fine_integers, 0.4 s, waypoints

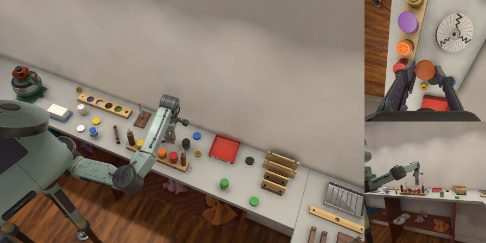R 646 -254 128, 0 0 -100, 87 49 0, 41. Base. Camera 13 -867 1405, 46 39 -80, 64 -77 -1
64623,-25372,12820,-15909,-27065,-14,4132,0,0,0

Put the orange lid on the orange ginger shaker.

62746,-25308,12672,-15892,-27075,-28,3582,16,-38,1
